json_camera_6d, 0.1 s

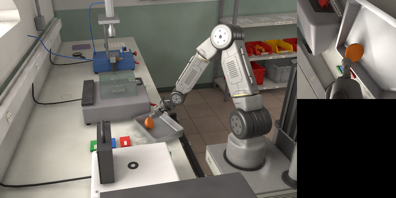R 13 86 1372, -64 52 57, 71 69 17, 40. Camera 791, -3 -88 -47
{"arm": {"position": [0.013, 0.086, 1.372], "rotation": [0.300, -0.513, 0.804, 0.707, 0.686, 0.174], "gripper": 0.040}}

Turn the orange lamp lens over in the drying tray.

{"arm": {"position": [0.005, 0.078, 1.371], "rotation": [0.267, -0.522, 0.810, 0.805, 0.583, 0.110], "gripper": 0.040}}
